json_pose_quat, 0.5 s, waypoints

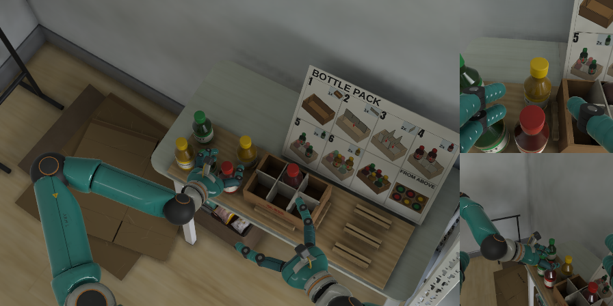R 384 -49 455, 47 85 -24, 88 -48 3, 126, tips 0 -75 146, 12 74 147, -12 74 147. L 567 171 182, 83 -3 -56, -4 -100 0, 59, tips 0 39 146, 12 -37 147, -12 -38 147. Camera 2 -255 1768, 34 25 -91, 45 -89 -7
{"right": {"position": [0.384, -0.049, 0.455], "rotation": [0.303, -0.673, -0.410, -0.535], "gripper": 0.126, "thumb": [0.000, -0.075, 0.146], "index": [0.012, 0.074, 0.147], "middle": [-0.012, 0.074, 0.147]}, "left": {"position": [0.567, 0.171, 0.182], "rotation": [0.008, 0.884, -0.018, 0.468], "gripper": 0.059, "thumb": [0.000, 0.039, 0.146], "index": [0.012, -0.037, 0.147], "middle": [-0.012, -0.038, 0.147]}}

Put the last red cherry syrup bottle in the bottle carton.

{"right": {"position": [0.385, -0.049, 0.455]}, "left": {"position": [0.566, 0.173, 0.167], "rotation": [0.003, 0.882, -0.015, 0.471], "gripper": 0.042, "thumb": [0.000, 0.028, 0.146], "index": [0.012, -0.027, 0.147], "middle": [-0.012, -0.027, 0.147]}}
